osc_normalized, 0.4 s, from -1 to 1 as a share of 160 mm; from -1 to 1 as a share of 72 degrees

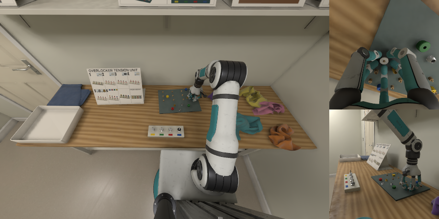R 671 -40 26, 0 0 -100, 33 94 0, 31, tips 0 -23 146, 22 -7 146, 14 19 147, -14 19 147, -23 -7 147. Camera 15 190 782, 56 3 -83, 5 -100 0

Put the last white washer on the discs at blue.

[0.000, -0.003, -0.008, 0.000, 0.000, 0.000, 0.75, 0.000, 0.032, 0.000, -0.027, 0.011, 0.001, -0.020, -0.028, 0.001, 0.019, -0.032, 0.000, 0.037, 0.006, 0.000]
